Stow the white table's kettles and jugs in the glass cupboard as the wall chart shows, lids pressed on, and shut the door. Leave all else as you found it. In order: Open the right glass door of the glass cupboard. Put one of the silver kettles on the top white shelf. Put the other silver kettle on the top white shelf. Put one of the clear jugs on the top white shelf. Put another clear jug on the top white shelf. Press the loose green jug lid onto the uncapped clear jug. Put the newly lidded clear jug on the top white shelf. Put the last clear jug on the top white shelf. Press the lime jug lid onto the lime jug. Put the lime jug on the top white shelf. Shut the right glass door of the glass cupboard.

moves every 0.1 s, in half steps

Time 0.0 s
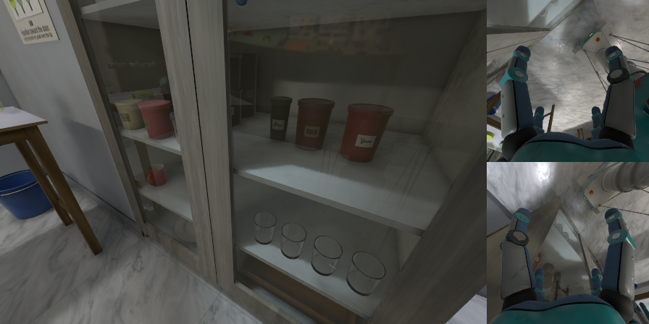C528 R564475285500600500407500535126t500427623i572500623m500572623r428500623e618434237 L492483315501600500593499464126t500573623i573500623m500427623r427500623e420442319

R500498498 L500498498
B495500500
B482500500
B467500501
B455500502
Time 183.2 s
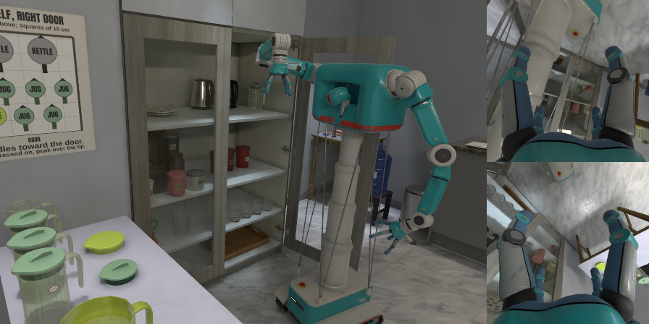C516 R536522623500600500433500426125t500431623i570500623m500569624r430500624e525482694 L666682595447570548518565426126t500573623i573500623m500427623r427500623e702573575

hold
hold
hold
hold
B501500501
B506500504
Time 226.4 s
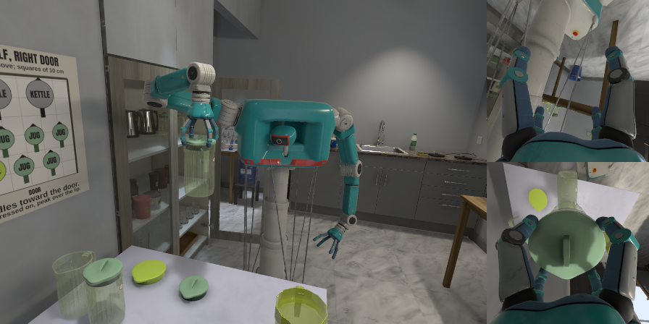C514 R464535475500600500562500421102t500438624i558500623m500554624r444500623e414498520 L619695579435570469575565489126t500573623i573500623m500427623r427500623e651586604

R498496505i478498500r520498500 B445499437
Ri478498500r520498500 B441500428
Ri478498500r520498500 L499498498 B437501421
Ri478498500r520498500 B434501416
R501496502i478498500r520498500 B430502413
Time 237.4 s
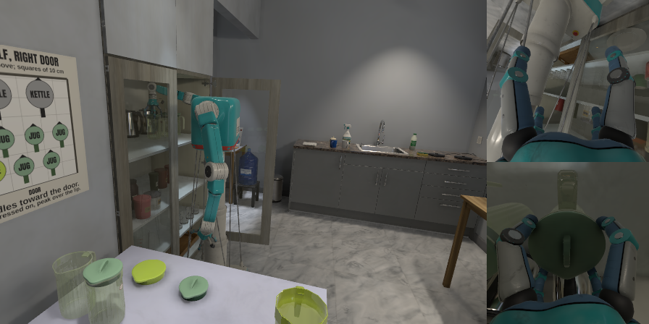C514 R324541777500600500412500452105t500437623i559500623m500556623r443500623e395505784 L450696596481570569476565428126t500573623i573500623m500427623r427500623e470586560

Rt500497500i502500500m500503500r497500500
Rt500497500i503500501m500503500r497500500
Rt500493499i508500500m500511500r491500500
Ri508500500m500512500r490500500
Rt500496500
hold
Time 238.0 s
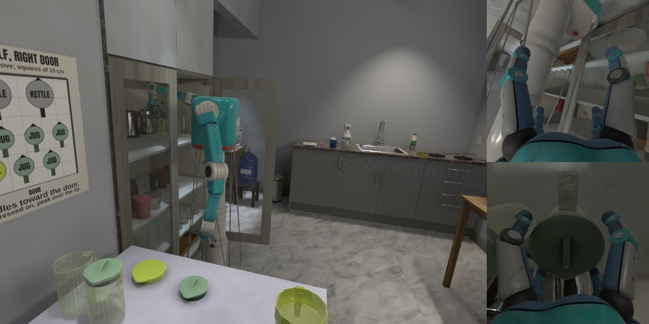C514 R324541777500600500412500452126t500429623i569500623m500569623r431500623e395505784 L450696596481570569476565428126t500573623i573500623m500427623r427500623e470586560

Ri501500500
Rt500501500
hold
R503494500501500504500
R504490499503500510500
R512482498505500516500
R515474496505500519500
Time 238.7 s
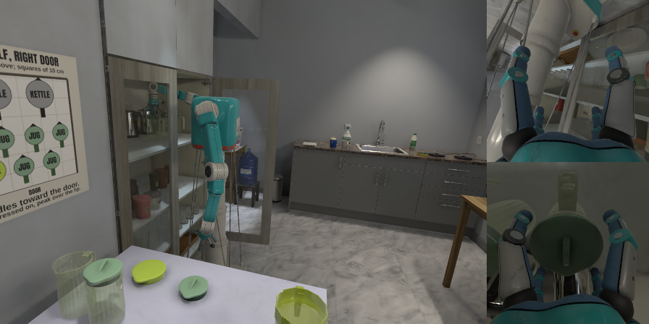C514 R325540777495600502412496452126t500430623i570500623m500570623r431500623e398505788 L450696596481570569476565428126t500573623i573500623m500427623r427500623e470586560

R532476492504500515500
R556484483503500510500
R579492477502500509500
R596494472501500507500
R604494473
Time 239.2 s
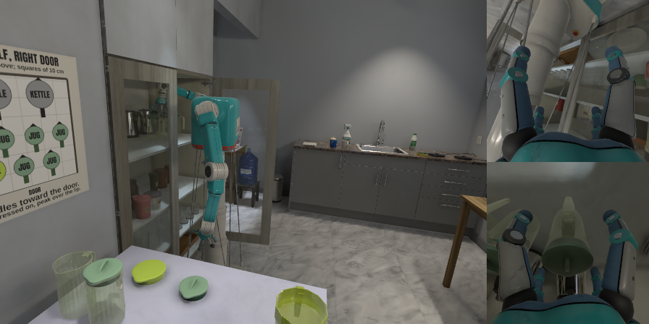C514 R341535772482598505413487452126t500430623i570500623m500570623r431500623e413504801 L450696596481570569476565428126t500573623i573500623m500427623r427500623e470586560

R604496473
R599496477499500496500e566480531
R595498480498500494500
R581498486498498491500
R562498491
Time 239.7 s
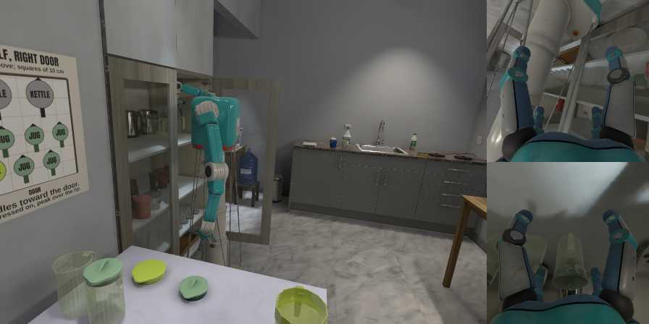C514 R366535767484599505413489452126t500430623i570500623m500570623r431500623e430500809 L450696596481570569476565428126t500573623i573500623m500427623r427500623e470586560

R536498494499500496500
R515498496
R502498499499500498500
R500498500
hold
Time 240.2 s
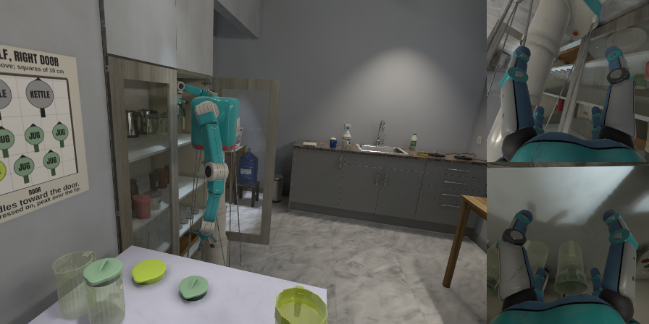C514 R371535766486599504413490452126t500430623i570500623m500570623r431500623e433499809 L450696596481570569476565428126t500573623i573500623m500427623r427500623e470586560

B498500500
B494500500
B488500499
B481500498
B474500497
